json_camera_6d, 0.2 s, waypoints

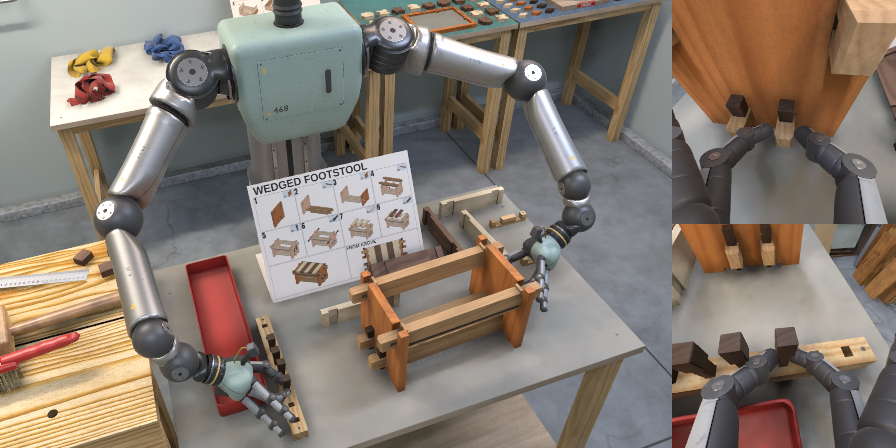R -113 345 1299, 83 33 45, 21 56 -80, 8, tips 0 -13 145, 23 102 129, 0 12 147, -23 101 130. L 416 140 1473, -74 68 -3, -48 -48 74, 22, tips 0 21 145, 23 -103 129, 0 -19 147, -23 -101 131. Base. Camera 1995, -3 -76 -65
{"right": {"position": [-0.113, 0.345, 1.299], "rotation": [0.514, -0.759, -0.399, 0.212, 0.563, -0.799], "gripper": 0.008, "thumb": [0.000, -0.013, 0.145], "index": [0.023, 0.102, 0.129], "middle": [0.000, 0.012, 0.147], "ring": [-0.023, 0.101, 0.130]}, "left": {"position": [0.416, 0.140, 1.473], "rotation": [-0.483, -0.557, -0.676, -0.476, -0.480, 0.736], "gripper": 0.022, "thumb": [0.000, 0.021, 0.145], "index": [0.023, -0.103, 0.129], "middle": [0.000, -0.019, 0.147], "ring": [-0.023, -0.101, 0.131]}, "base": [0.000, 0.000, 0.000]}

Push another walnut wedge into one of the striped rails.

{"right": {"position": [-0.113, 0.345, 1.298], "rotation": [0.514, -0.759, -0.399, 0.211, 0.563, -0.799], "gripper": 0.000, "thumb": [0.000, -0.012, 0.144], "index": [0.023, 0.103, 0.129], "middle": [0.000, 0.010, 0.147], "ring": [-0.023, 0.102, 0.129]}, "left": {"position": [0.416, 0.140, 1.472], "rotation": [-0.484, -0.555, -0.677, -0.479, -0.480, 0.735], "gripper": 0.022, "thumb": [0.000, 0.021, 0.145], "index": [0.023, -0.101, 0.130], "middle": [0.000, -0.019, 0.147], "ring": [-0.023, -0.104, 0.128]}, "base": [0.000, 0.000, 0.000]}
